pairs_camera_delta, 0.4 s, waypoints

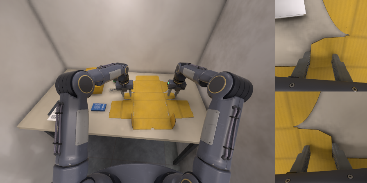R 249 21 812, -8 69 72, 100 5 7, 42. L -77 24 811, 8 69 72, 100 -7 -5, 42. Base. Head 0 46. Camera 630, 0 -69 -72

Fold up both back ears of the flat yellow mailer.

R: position x=-20 y=-19 z=-20 rotation rx=+0.0 ry=-0.8 rz=+0.4 grip=-2 | L: position x=+20 y=-19 z=-21 rotation rx=+0.0 ry=+0.7 rz=-0.5 grip=-2 | base forward=+0 left=+0 turn_left=+0.0
